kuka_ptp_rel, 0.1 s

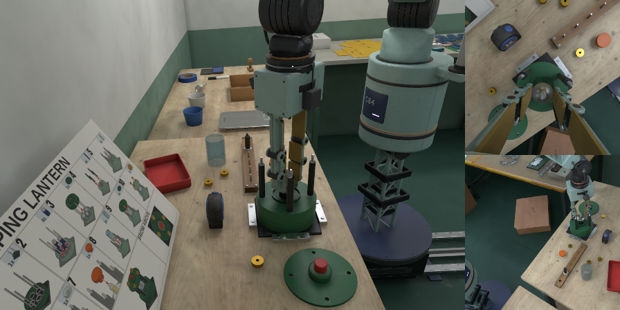R joints -32 47 91 0 42 96, 754 449 118, 0 0 -100, -90 -44 0, 47. Torso joints 233. Base. Camera 1049 998 525, -26 -83 -49, -94 33 -6

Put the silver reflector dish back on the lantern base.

PTP_REL {A1 0.00, A2 0.11, A3 0.05, A4 0.00, A5 -0.16, A6 0.00}
GRIP(40.8)
